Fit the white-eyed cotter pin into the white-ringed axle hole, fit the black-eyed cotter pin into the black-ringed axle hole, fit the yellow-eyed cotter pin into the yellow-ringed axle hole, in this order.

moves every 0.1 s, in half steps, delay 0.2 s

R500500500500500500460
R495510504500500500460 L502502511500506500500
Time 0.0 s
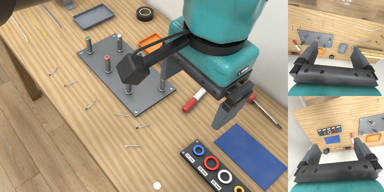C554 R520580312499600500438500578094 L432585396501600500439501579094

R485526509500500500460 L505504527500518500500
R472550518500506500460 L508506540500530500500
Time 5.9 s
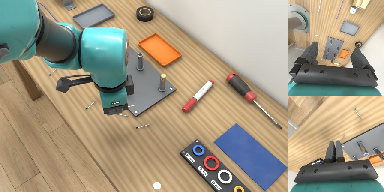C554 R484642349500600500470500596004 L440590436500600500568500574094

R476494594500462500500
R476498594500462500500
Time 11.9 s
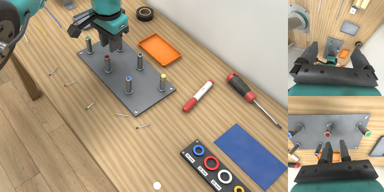C554 R479641398501600500425501566023 L440590436500600500568500574094

R527500406499526502500
R529498402499528502500
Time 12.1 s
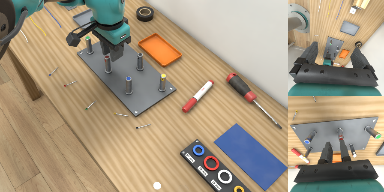C554 R482640385501600500432501574023 L440590436500600500568500574094

R527502406500528500500
R528506404500526500500
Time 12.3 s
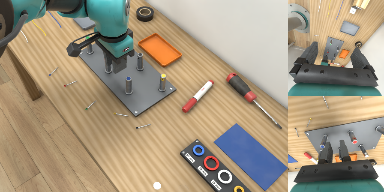C554 R485640375500600500440500580023 L440590436500600500568500574094

R527512406500524500500
R526524410500522500500
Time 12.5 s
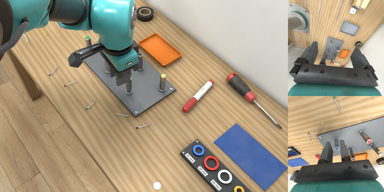C554 R488640364500600500449500586023 L440590436500600500568500574094

R521534421499520502500
R517546440499516502500
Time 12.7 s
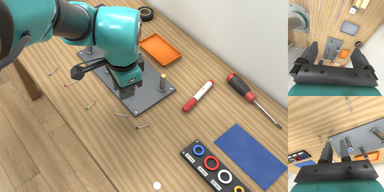C554 R491642354500600501457500590023 L440590436500600500568500574094

R511548464500510500500
R503544483
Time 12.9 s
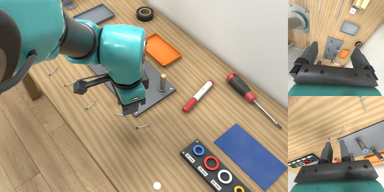C554 R493645348500600500462500592023 L440590436500600500568500574094

R500530496
R500514500
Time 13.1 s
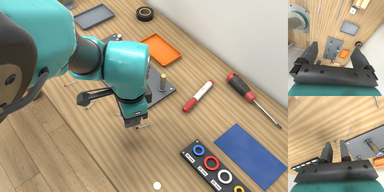C554 R495652343500600500466500594023 L440590436500600500568500574094

hold
hold
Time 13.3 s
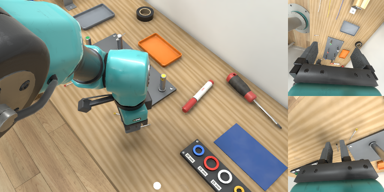C554 R495654343500600500466500594023 L440590436500600500568500574094

hold
hold
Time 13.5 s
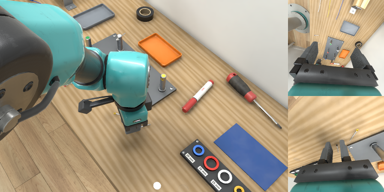C554 R495654343500600500466500594023 L440590436500600500568500574094

R500512500500502500500
R500524500
R500528500
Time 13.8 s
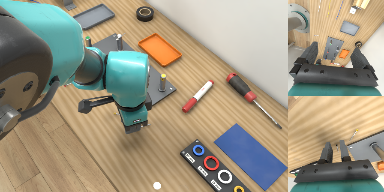C554 R495655343500600500466500594023 L440590436500600500568500574094

R500522500
R500516500
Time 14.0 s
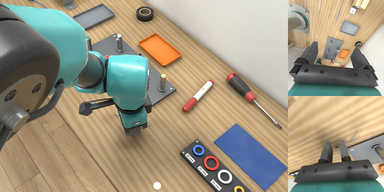C554 R495658343500600500467500594023 L440590436500600500568500574094

R500512500
hold
